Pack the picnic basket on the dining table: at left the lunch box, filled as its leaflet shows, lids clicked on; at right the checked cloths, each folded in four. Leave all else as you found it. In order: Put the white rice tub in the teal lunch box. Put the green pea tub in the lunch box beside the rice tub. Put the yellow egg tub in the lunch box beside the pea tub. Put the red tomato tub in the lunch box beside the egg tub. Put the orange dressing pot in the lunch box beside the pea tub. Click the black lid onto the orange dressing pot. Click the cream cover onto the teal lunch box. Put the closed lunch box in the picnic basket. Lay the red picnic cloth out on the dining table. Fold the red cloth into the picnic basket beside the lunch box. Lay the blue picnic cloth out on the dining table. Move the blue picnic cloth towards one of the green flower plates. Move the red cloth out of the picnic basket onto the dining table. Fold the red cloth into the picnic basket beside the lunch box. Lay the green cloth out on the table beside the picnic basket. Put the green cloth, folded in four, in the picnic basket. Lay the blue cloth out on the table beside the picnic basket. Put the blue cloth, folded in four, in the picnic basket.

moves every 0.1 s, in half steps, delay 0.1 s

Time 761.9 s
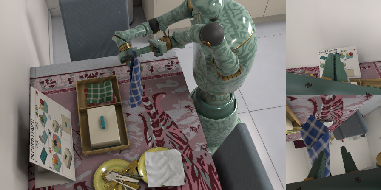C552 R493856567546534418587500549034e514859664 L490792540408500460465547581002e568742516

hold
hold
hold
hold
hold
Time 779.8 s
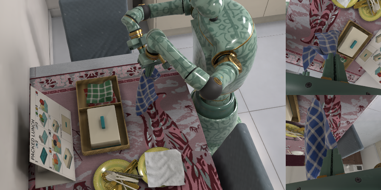C552 R504826558534574442575516564002e497821650 L505803517484599504412487455002e567777472

R498482508502482527500 L504514499520502504500
R498482508502482527500 L504514501518502504500
R498482508504482528500 L502516498517502506500
R498482508504480528500 L504516499519502506500
R498482508502480527500e501478488 L504514499519502506500
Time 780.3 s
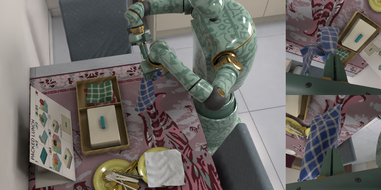C552 R503821560524583450557530577002e497813648 L505808517480596521411491455002e572786466

R496482507502482527500e501480488 L504514499519502506500
R496480507502482527500 L504514499520502504500
R498480508503482525500 L504514499520500504500
R499480506504482528500 L504512499519502506500
R498482508504482528500 L504514499519502506500
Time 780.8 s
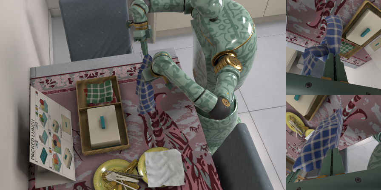C552 R502816562511589456534539586002e497807646 L506812516476589538411496454002e577794461

R496480507502482527500 L504514499519502506500
R496480507503482525500 L504514499519502506500
R497480505503480525500 L504514501519502506500
R497482505501478523500 L503514503519500506500
R497482505500476520500 L503516505519500506500
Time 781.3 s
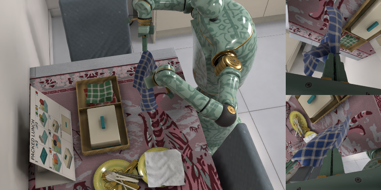C552 R500811563496591459508541591002e498802645 L507816516472580554411499455002e584801458

R497482503500476520500 L502518509519502508500
R498482502500474518500 L501520513521502508500
R500482502499472514500 L501522516520500510500
R498482502499470512500 L500524518520500510500
R498484502499470512500e501510488 L502524519520500510500
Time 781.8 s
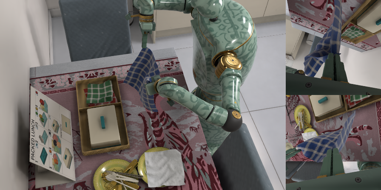C552 R499806564492590458480540589002e498801644 L507822519467566567410500455002e591807457

R498484502498470512500 L503524517520500510500
R500484502498470512500 L502522519520500510500
R500484502499470514500 L500522518520500510500
R498484502499470514500 L500522518520500510500
R498484502499470512500 L503524517520500510500
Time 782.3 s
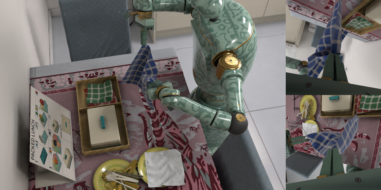C552 R499802564494589455451537579002e498803641 L507828524461549578410500455002e597811456

R498482502498470512500e502492502 L502524519520500510500
R500482500498470512500e502490502 L503522517520500510500
R500484502498470512500e500490498 L503520517518502510500
R498484502498470512500e500490500 L503522517518502510500
R498482502498470512500e502490500 L501522516520500510500
